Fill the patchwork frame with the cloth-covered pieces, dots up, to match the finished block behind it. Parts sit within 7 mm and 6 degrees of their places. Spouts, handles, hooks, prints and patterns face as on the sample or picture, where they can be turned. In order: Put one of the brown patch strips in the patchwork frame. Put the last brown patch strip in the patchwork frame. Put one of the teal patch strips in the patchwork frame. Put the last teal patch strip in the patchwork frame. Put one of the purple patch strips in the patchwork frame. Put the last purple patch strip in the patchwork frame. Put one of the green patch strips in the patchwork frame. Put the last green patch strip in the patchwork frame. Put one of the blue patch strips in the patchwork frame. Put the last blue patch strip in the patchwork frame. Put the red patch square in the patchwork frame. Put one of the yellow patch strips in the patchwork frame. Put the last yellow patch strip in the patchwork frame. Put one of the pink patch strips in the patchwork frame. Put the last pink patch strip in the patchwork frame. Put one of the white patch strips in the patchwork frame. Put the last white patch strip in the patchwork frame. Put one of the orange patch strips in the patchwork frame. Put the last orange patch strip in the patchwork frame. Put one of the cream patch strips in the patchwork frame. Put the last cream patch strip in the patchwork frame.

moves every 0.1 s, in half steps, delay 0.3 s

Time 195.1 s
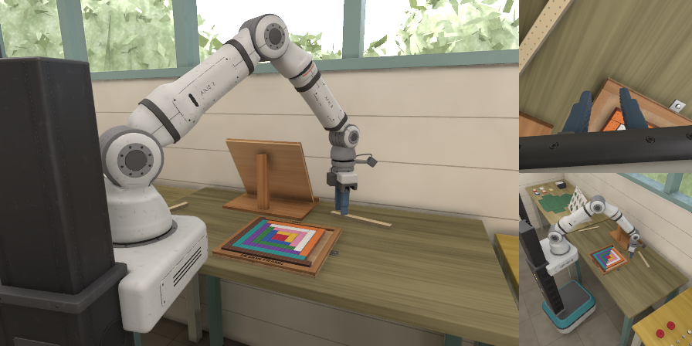C514 R562592500500600500510500401034e504472463

R536484537500538500500
R536484537501538498500
R538484538501538498500
R536484537500538500500
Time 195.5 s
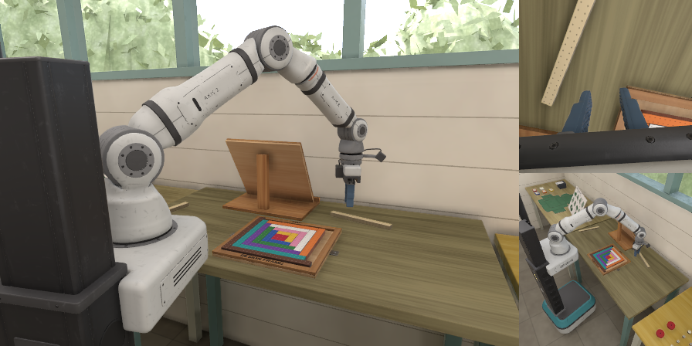C514 R569589507499600499486499401034e506478467

R534484533500538500500
R528488527500538500500
R519492519500532500500
R511494512501524498500
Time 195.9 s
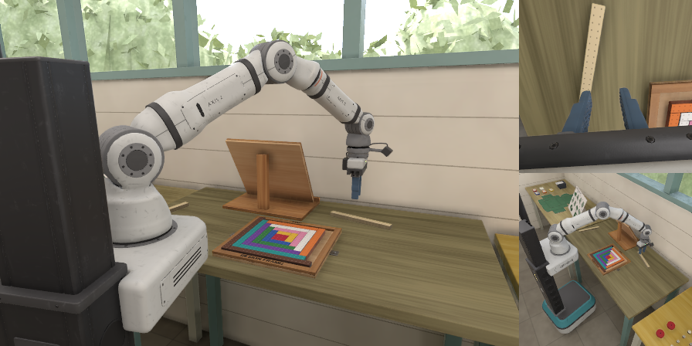C514 R578586516500600499456499410034e509485470

R506496506501512498500
hold
hold
R500516500
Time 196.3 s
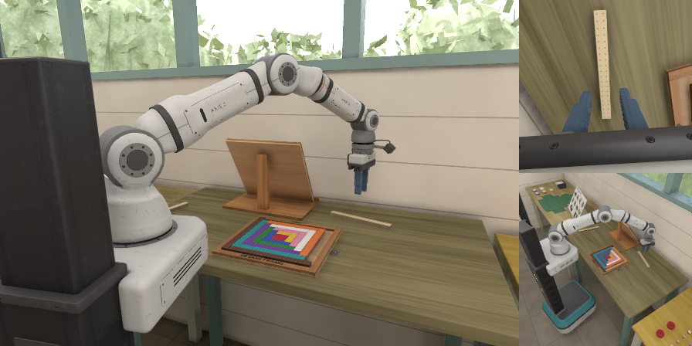C514 R582584520499600499438499422034e511491472

R500534500
R500554500
R501566498
R501570498
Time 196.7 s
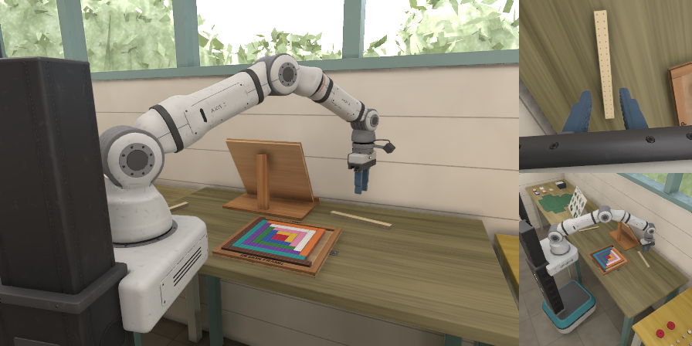C514 R583584521500600500435500424034e511492472

R500570500
R500556500
R500540500
R500522500
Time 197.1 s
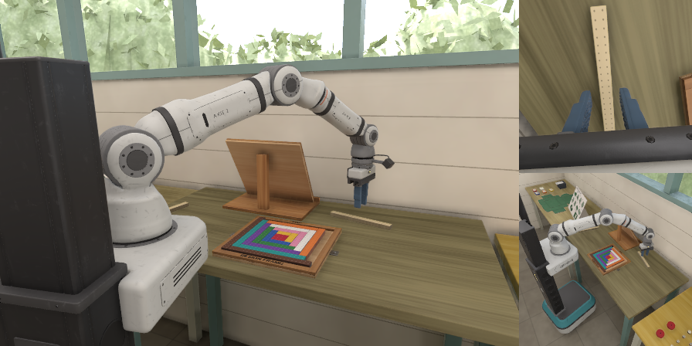C514 R583597520500600500435500424034e513498473

R500512500
R500504500
hold
R500498500500500500466
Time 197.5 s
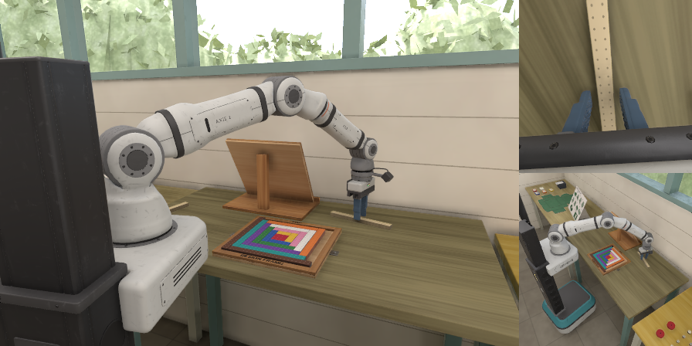C514 R583607521500600500435500424034e515504474

R500500500
hold
hold
hold
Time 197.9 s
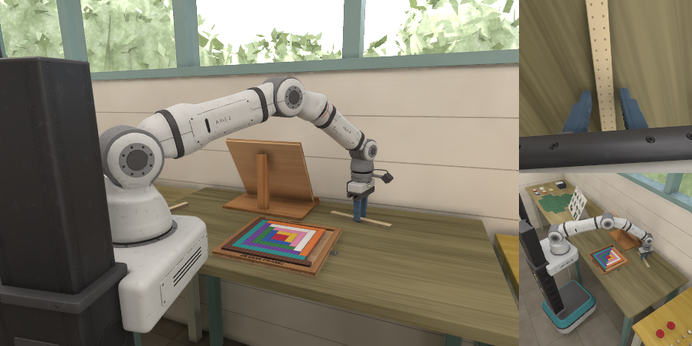C514 R583607521500600500435500424034e515505475

hold
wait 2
R500488500
R498476499
R493464489500498500500
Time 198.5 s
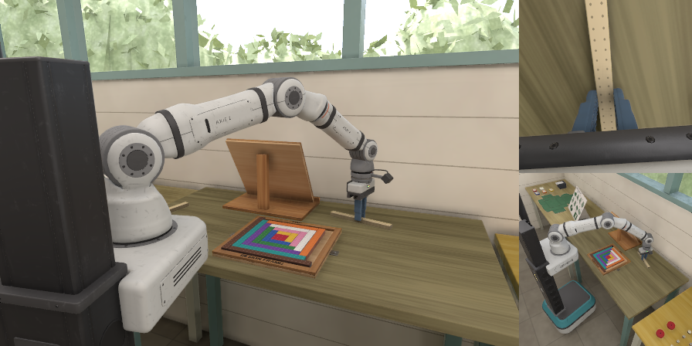C514 R583607521500600500435500424019e515505475

R484462476500496500500
R471462456500492500500
R456466439499490502500
R439474431499490502500
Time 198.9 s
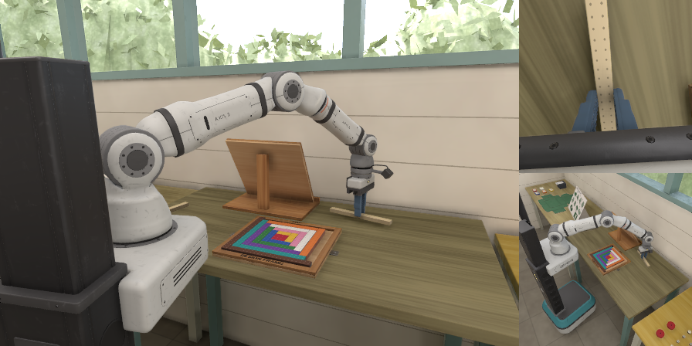C514 R582603520500600500436500423019e514501474

R428482434500490500500
R419490444500490500500
R416496457499490502500
R412500475499490502500
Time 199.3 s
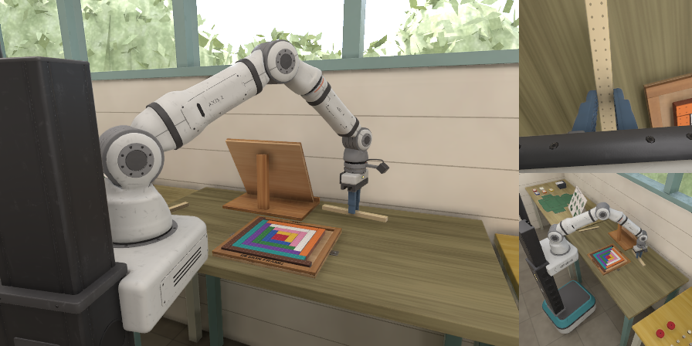C514 R572596507500600500441500419019e510484468

R408500492499490502500
R405500509499490502500
R406504521500490500500
R412508532500490500500
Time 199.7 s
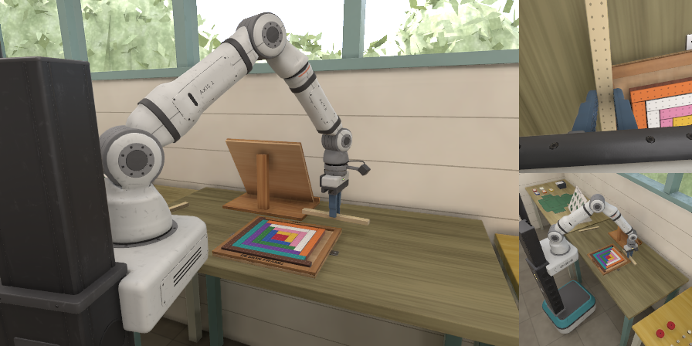C514 R554595499500600500447500415019e502470464

R421508535499492502500
R443506530499492502500
R466504521502494501500
R484502511
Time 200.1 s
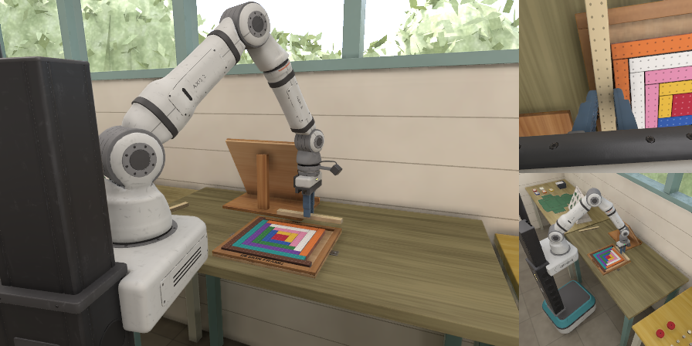C514 R535596504500600499454500411019e493464467

hold
hold
hold
R501510498
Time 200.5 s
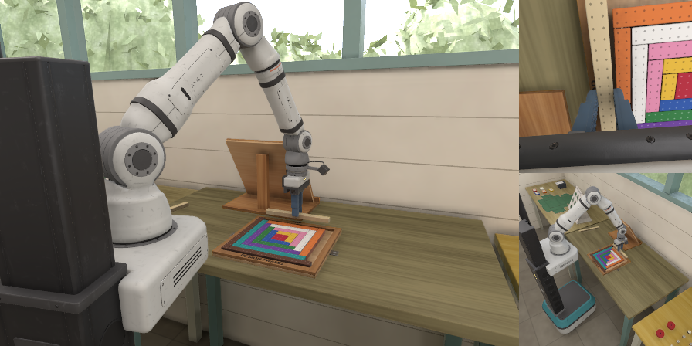C514 R528597508500600500457500410019e489463471

R501520498
R502524501
R502520501
R497514498
R493508496
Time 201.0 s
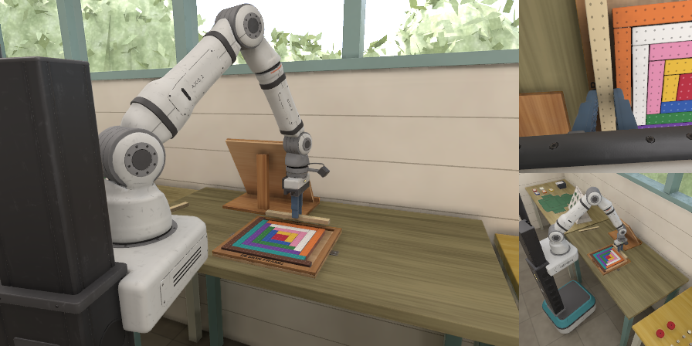C514 R528599508499600500456500410019e490464471

R490502496
R489500498
R489498498
R490500496
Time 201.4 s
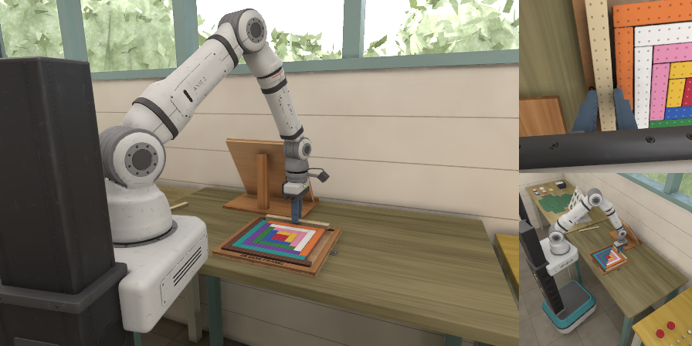C514 R528602508499600500456500410019e491466473

R495500497
R499502497
R501504498
R500506500
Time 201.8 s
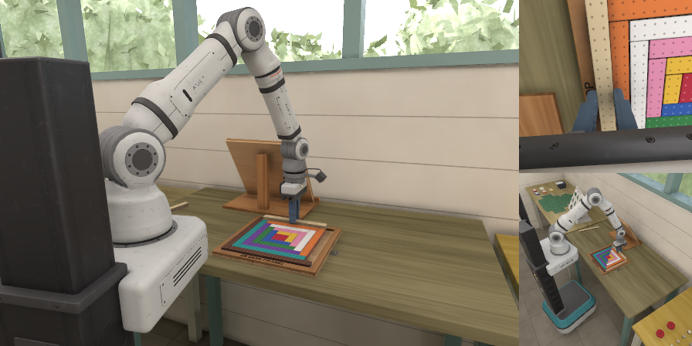C514 R526603507500600500456500410019e490465473

R500506500
R502504501
hold
hold
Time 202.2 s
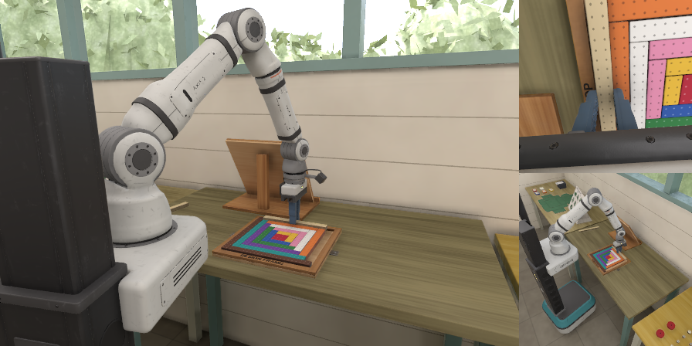C514 R526603507500600500456500410019e490466473

hold
R500498500500500500510
R500498500500500500508
hold
hold
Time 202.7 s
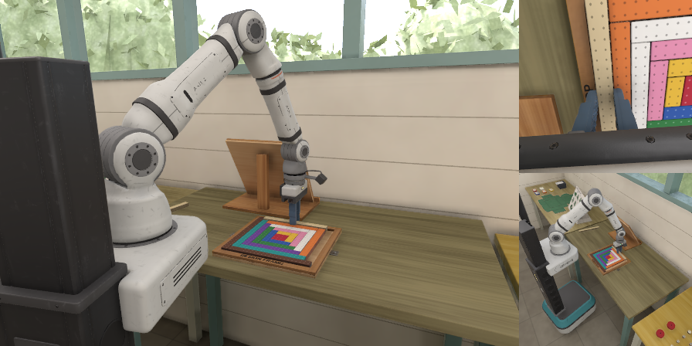C514 R526604507500600500456500410019e491466473

hold
hold
R489480503500492500500
R476462508500484500507
R454460516500478500500
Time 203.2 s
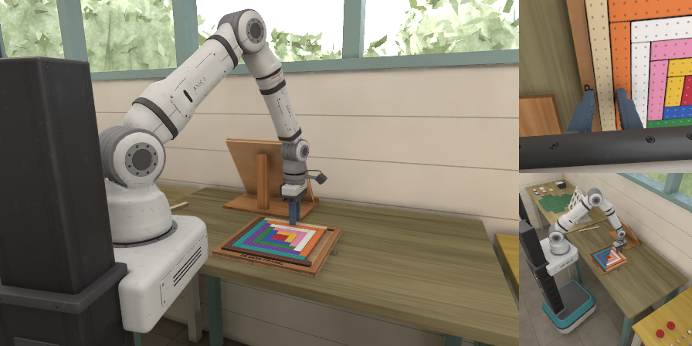C514 R526604507500600500456500410027e491466473

R436472523500472500500
R417482531500470500500
R405488535500468500500
R398494538500468500500
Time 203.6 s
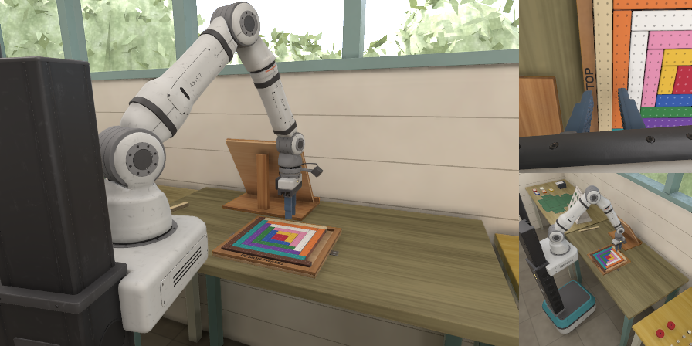C514 R522598509500600500465500406034e486462472

R398498538500470500500
R398500538500470500500
R398498535500470500500
R398492535499468502500
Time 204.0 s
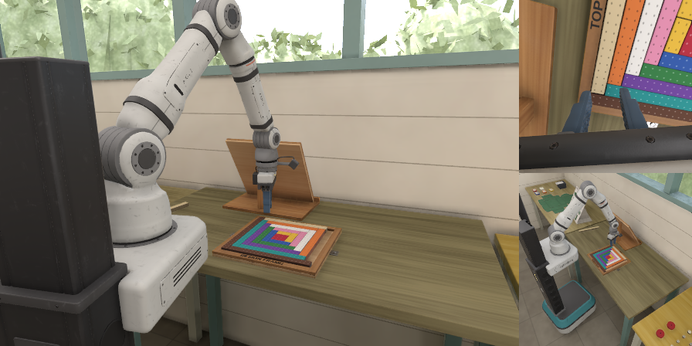C514 R503595516500600500487500401034e474457476

R398484538501468503500
R398480538501470503500
R398478535500470500500
R399478536500470500500
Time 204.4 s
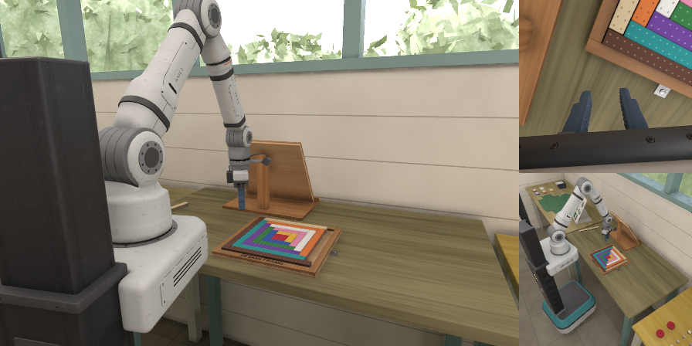C514 R482595523501600499510499400034e462455481

R398478538502468501500
R398478538501468503500
R398478538499470502500
R398480535500470500500
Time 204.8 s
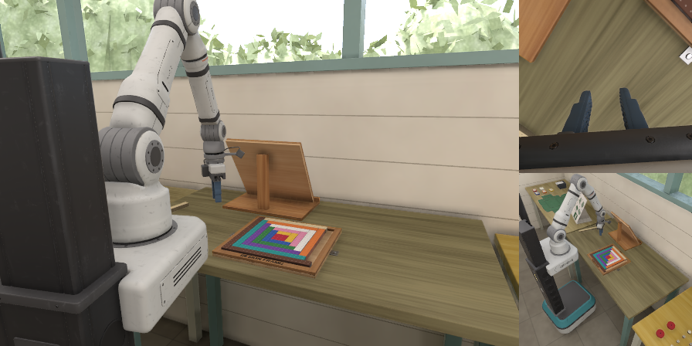C514 R460590531501600499531499405034e449453482

R399480536500470500500
R399480536502468501500
R401480537501468503500
R409482532499470502500
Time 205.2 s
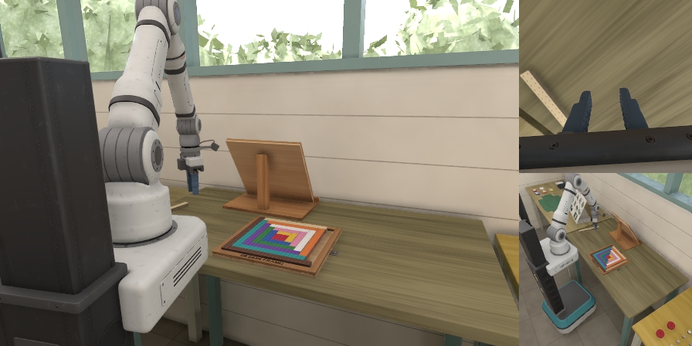C514 R442587538500600499549499413034e437453483

R424484528500470500500
R446488518500474500500
R468492510499482502500
R485496505501490503500
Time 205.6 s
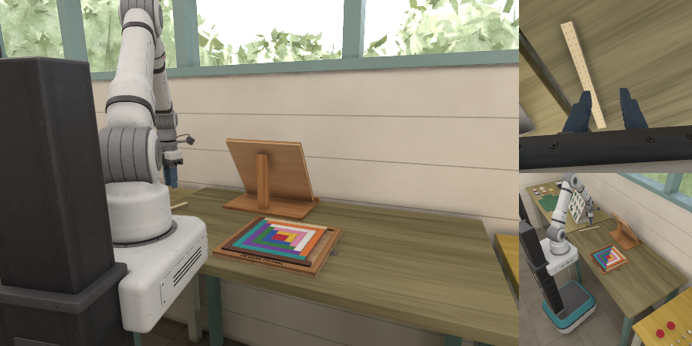C514 R419582546500600499570499428034e426454485

R496500502502496501500
R500500500
hold
R500502500
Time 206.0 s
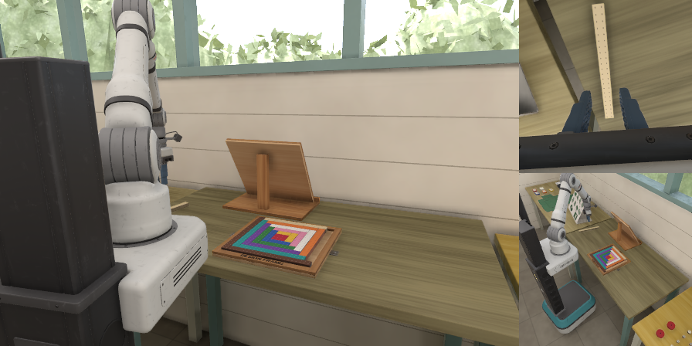C514 R411580548500600499579499439034e422455485

R502518501
R502538501
R500560500
R500576500
